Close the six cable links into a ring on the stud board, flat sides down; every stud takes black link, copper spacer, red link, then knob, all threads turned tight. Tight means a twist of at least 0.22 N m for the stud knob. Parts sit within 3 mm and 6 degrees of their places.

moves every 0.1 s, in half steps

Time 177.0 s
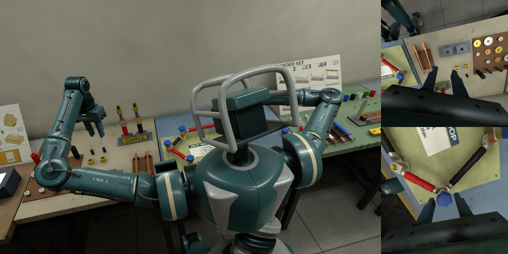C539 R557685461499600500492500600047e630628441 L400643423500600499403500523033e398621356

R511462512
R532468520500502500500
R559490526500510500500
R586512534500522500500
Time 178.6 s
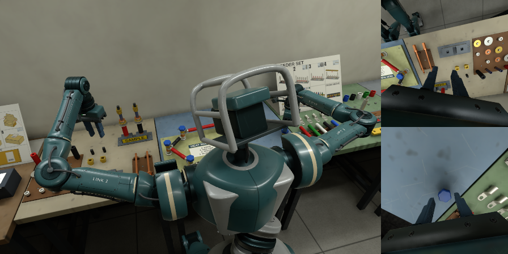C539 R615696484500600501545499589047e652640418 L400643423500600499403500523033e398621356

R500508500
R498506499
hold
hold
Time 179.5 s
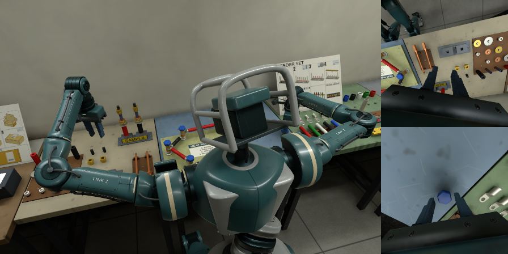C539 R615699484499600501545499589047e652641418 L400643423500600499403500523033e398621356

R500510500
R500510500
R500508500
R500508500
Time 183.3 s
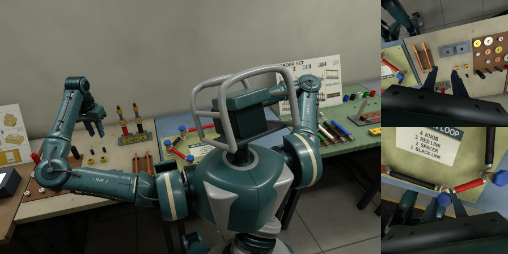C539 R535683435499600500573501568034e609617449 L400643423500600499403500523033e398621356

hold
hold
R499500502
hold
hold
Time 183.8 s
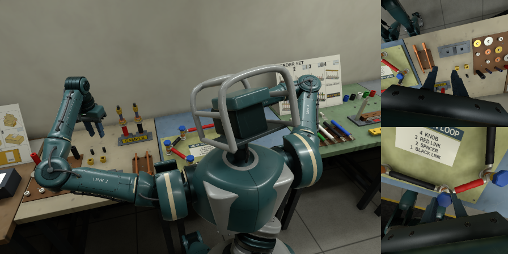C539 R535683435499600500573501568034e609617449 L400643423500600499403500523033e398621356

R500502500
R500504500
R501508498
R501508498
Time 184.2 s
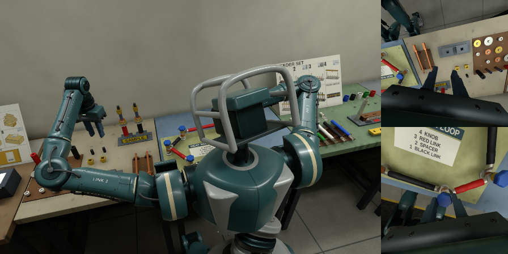C539 R535684435499600500573501568034e609618450 L400643423500600499403500523033e398621356

R500508500
R500508500
R500508500
hold
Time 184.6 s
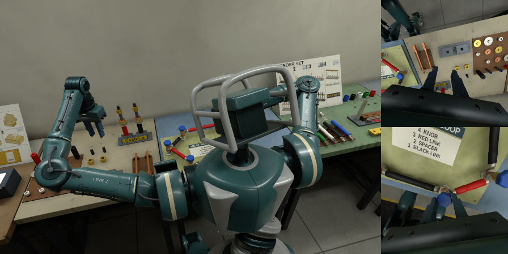C539 R536686435499600500573501568034e609618450 L400643423500600499403500523033e398621356

R500500500
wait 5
R499500502500500500511 L500500500500500500512
hold
hold
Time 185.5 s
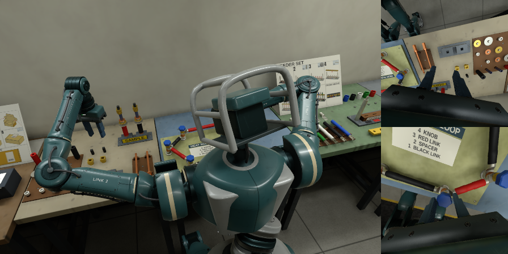C539 R536686435499600500573501568044e609618450 L400643423500600499403500523045e398621356

hold
R500500500500498500500 L502500501
R500500500500464500500 L514506510500498500500
R500500500500422500500 L530514524500496500500
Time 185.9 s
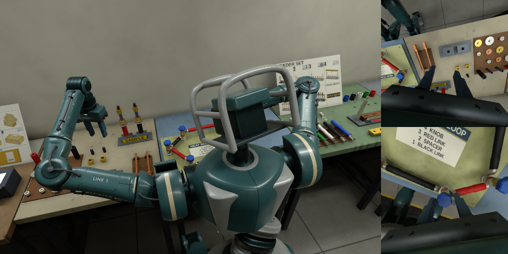C539 R536686435499600500560501580045e609619450 L402644424500600499402500522045e398621356

R500500500500400500500 L554526541500484500500
R500500500500394500500e501516504 L577536557500470500500
R500500500500392500500 L591542567500452500500
R502500501500394500500 L594542570500436500500e526456560
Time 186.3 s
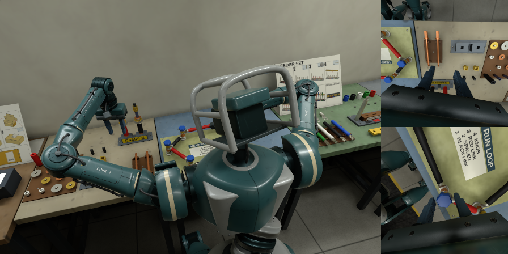C539 R536686435499600500486500599045e609623452 L419652436499600499400499495045e400616364

R500500500500394500500 L596544571500428500500e532452566
R500500500501394498500 L596544571500426500500e536464576
R500500500501392498500 L596544571502426501500e535480584
R500502500498392499500 L595544573502426501500e543482586
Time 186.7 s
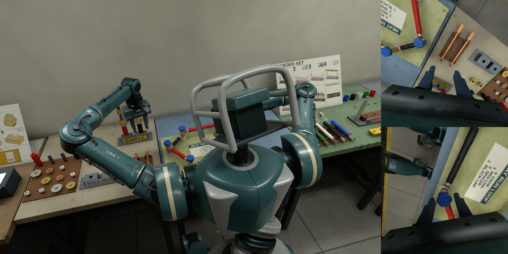C539 R536686435499600500420500561045e609626453 L439661451499600499417498445045e408608380

R500500500498394499500 L597544573502424499500e555480588
R500500500500394500500 L597544573502424499500e564482586
R500500500500392500500 L595544573502424501500e572486586
R500500500500392500500 L596542571500426500500e579492584
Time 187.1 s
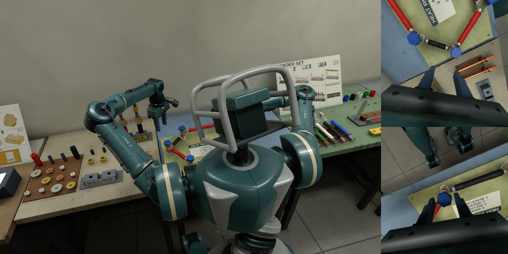C539 R536686435499600500401499487045e609630454 L459671466499600499458498409045e421604399

R499500502500394500500 L594542570502432499500e580506582
R500500500500396500500 L590542569502440499500e571526578
R500500500500428500500 L573540555502458499500e556532563
R500500500500470500500 L551538538502476501500
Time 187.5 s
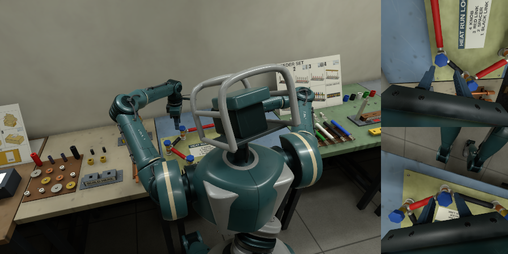C539 R536686435499600500426499432045e609633454 L477680478499600499494499400045e436608415

L529532523502488501500
L512526510
L503518505
L499512502
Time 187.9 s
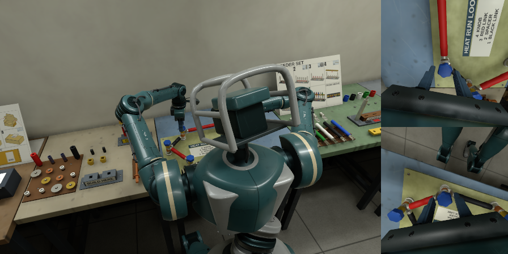C539 R536686435499600500427499432045e609633454 L479685480499600500497500400045e440611419

L500508500
L498506499
hold
L500500500
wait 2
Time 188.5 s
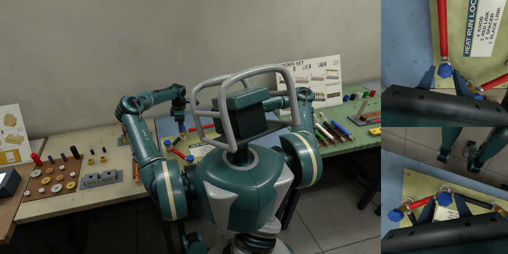C539 R536686435499600500427499432045e609633454 L479686480499600500497500400045e440612419

R500500500500500500477 L500500500500500500477
hold
hold
hold
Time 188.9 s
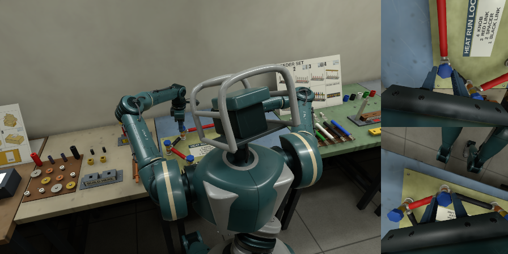C539 R535686435499600500427499432034e609633454 L479686480499600500497500400034e440612419

hold
hold
R502500501501518498500 L501500502500518500500
R502500501500562500500 L502500501500562500500e496508501
R502500501500600500500 L502500501500600500500
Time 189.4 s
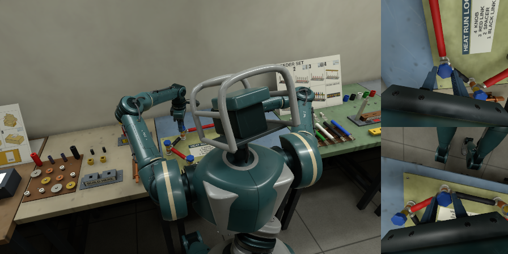C539 R535686435499600500415499448034e609632454 L479686480499600500478499403034e439613419

R502500501500614500500e499482496 L502500501500614500500
R500500500500618500500 L502500499498616499500
R500500500500618500500 L501500498498618499500e491518503
R500500500500618500500 L501502496498620499500
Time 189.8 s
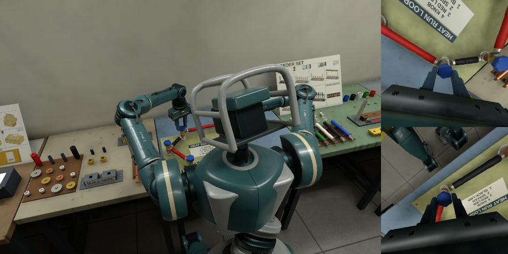C539 R536686435499600500404499529034e609629453 L480686481499600500412499452034e437617420

R500500500500618500500e502480494 L499502496498618499500e493516502
R500500500500618500500 L499502496498618499500
R500500500500618500500 L497502495498618499500
R500500500500618500500e502480494 L495502494498618501500e491514502
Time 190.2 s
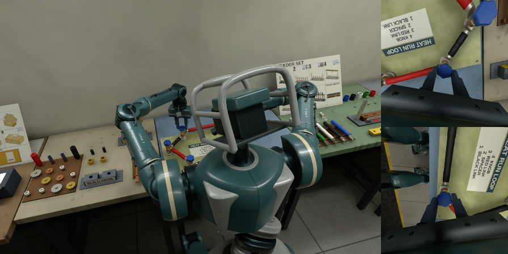C539 R536686435499600499460501592034e609625452 L480686481500600500407500536034e435621421

R500500500502618501500 L495502494498618501500
R500500500502618501500 L493502496498616501500e494512500
R499500502500618500500 L493502496498616501500e494514500
R499500502502618501500 L492502498499618502500e494514500
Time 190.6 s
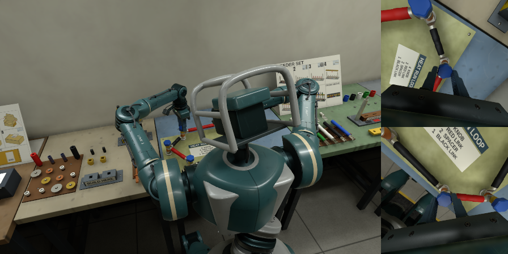C539 R536686434499600499544501590034e609621451 L481686480500600500467500594034e434624421

R499500502502618501500 L490502497499618502500e494512500
R499500502500618500500 L490502499499618502500e494512500
R499500502500618500500 L489502501499616502500e496510501
R499500502500618500500 L491502502499616502500e496512501
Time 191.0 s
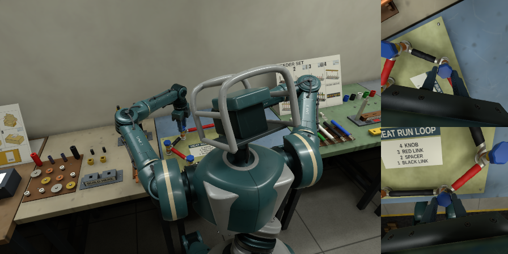C539 R536686434499600499597501525034e609617449 L481686480500600500550500587034e433627422

R499500502500618500500 L491502503499618502500e494512498
R499500502500618500500e495470488 L491502503500618500500e498512499
R499500502500618500500 L493502504500616500500e498510501
R501500502500600500500 L493502504502598501500
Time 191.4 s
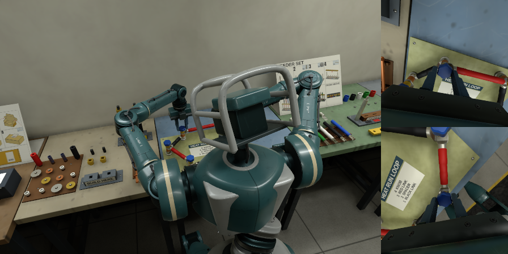C539 R536686434499600499582501443034e608611447 L480686479500600499598500518034e433629422

R501500502500554500500 L494502505502554501500
R501500502501518498500 L496502505502518501500
hold
hold
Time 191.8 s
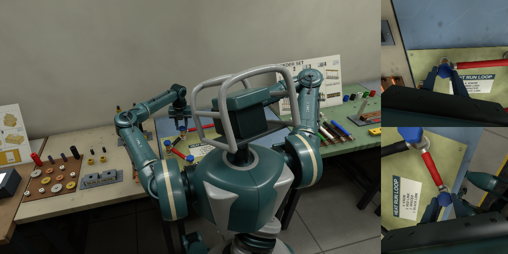C539 R535686434499600499565500424034e608609446 L480686479500600499600500493034e432630422

L499502502500500500500
hold
hold
hold
L500500500500500500500
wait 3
R501500502500498500510 L500500500500500500510
hold
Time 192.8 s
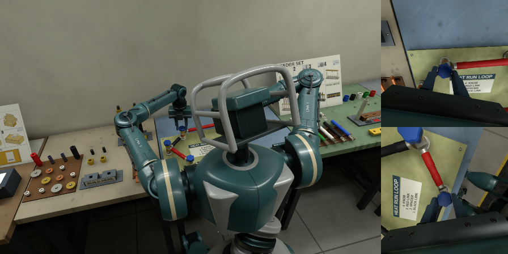C539 R535686435499600499565500424035e608609446 L480686479500600499600500492039e432630422

hold
hold
R501500498501494498500 L500500500500494500500
R501500498501458498500 L499502504502456501500
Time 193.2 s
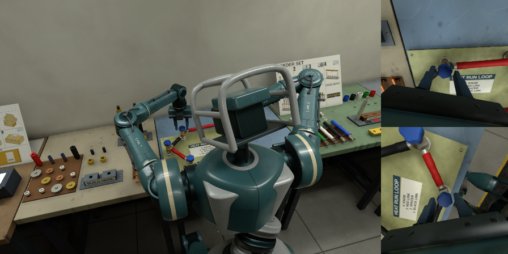C539 R536686435499600500567500425044e608609446 L480686479500600499600500494044e432630422

R500500500500416500500 L496502505502412501500
R500500500499390502500 L497502503500388500500e502488499
R500500500500384500500 L499500502499382502500
R500500500500382500500e502520509 L502498501499382502500
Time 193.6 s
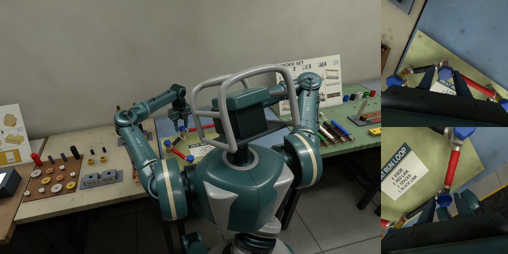C539 R536686435499600500599501487044e609614449 L480686480499600500578501562044e433628422

R500500500500380500500 L500500500500382500500
R500500500500380500500 L498500499500382500500e502488499
R500500500500382500500 L500500500500380500500
R500500500500382500500 L500500500502380501500
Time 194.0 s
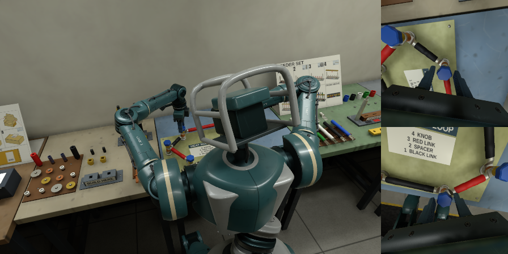C539 R536686435499600499573501568044e609619450 L480686480499600499503501600044e433626421

R500500500500380500500e500516506 L500500500500380500500e505486497
R500500500500380500500 L500500500500382500500
R500500500500380500500 L502500501500382500500
R500500500500382500500 L500500500500382500500e505484497
